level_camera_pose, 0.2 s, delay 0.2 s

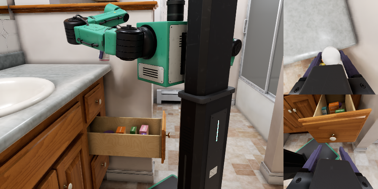R 214 525 1034, -74 66 -9, 11 25 96, 60. L -208 139 1154, -29 94 18, 29 -9 95, 60. Camera 638, 0 30 95, 100 2 0
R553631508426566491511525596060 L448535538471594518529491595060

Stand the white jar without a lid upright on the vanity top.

R553631509 L426538534478595521542490590054
